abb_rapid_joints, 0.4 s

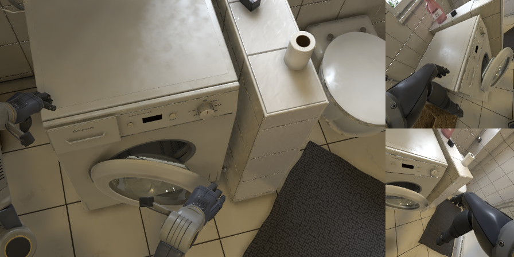R joints 58 38 -41 110 33 -98 2, 479 -327 967, 0 0 -100, 100 0 0, 96, tips 15 -12 123, 21 106 124, 4 106 125, -13 107 122, -28 104 102. L joints -61 53 62 120 -41 -98 -30, 457 141 996, 0 0 -100, -100 0 0, 96, tips 15 12 123, 21 -106 124, 4 -106 125, -13 -107 122, -28 -104 102. Torso joints 577. Camera 143 -458 2242, 37 18 -91, 51 -86 4
T_ROB_R: MoveAbsJ [57.5,38.3,-41.2,109.7,33.1,-97.7,2.4], vmax, fine, tool0;
T_ROB_R: g_MoveTo 96.0;
T_ROB_R: Set_thumb [14.9,-12.0,123.1];
T_ROB_R: Set_index [21.1,105.6,124.3];
T_ROB_R: Set_middle [3.9,106.3,125.3];
T_ROB_R: Set_ring [-12.6,106.7,121.6];
T_ROB_R: Set_little [-28.2,104.3,102.2];
T_ROB_L: MoveAbsJ [-61.1,52.6,61.7,119.8,-41.3,-98.1,-30.2], vmax, fine, tool0;
T_ROB_L: g_MoveTo 96.0;
T_ROB_L: Set_thumb [15.0,12.0,123.1];
T_ROB_L: Set_index [21.1,-105.7,124.2];
T_ROB_L: Set_middle [4.0,-106.2,125.3];
T_ROB_L: Set_ring [-12.5,-106.9,121.5];
T_ROB_L: Set_little [-28.1,-104.4,102.2];
Set_torso [577.4];

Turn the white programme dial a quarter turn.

T_ROB_R: MoveAbsJ [57.5,38.9,-41.1,109.7,33.6,-98.2,2.8], vmax, fine, tool0;
T_ROB_L: MoveAbsJ [-60.7,53.3,61.1,119.8,-42.0,-98.6,-30.5], vmax, fine, tool0;
Set_torso [565.4];
